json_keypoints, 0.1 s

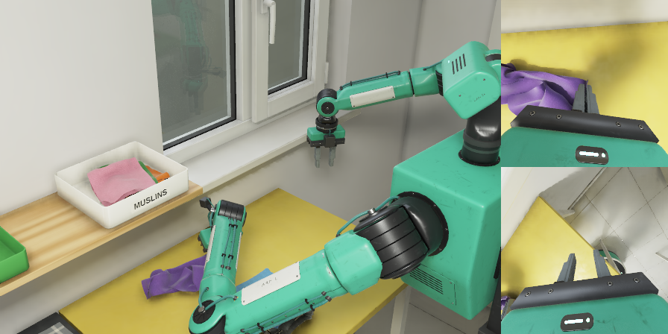R 682 -256 942, 0 0 -100, -50 -87 0, 34. L 672 211 829, 47 -9 -88, -22 -98 -1, 2. Base. Camera -458 1077 1907, 65 -58 -49, -67 -75 0
{"right": {"points": [682.1, -256.5, 1062.5, 695.3, -232.9, 942.5, 668.1, -280.1, 942.5]}, "left": {"points": [615.7, 222.1, 933.9, 669.6, 200.1, 828.4, 674.4, 221.7, 828.7]}, "base": [0.0, 0.0, 0.000]}

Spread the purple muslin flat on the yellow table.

{"right": {"points": [682.1, -256.5, 1062.5, 695.3, -232.9, 942.5, 668.2, -280.1, 942.6]}, "left": {"points": [615.6, 191.5, 949.3, 664.9, 169.1, 841.5, 670.3, 192.6, 841.8]}, "base": [-0.1, 0.0, 0.000]}
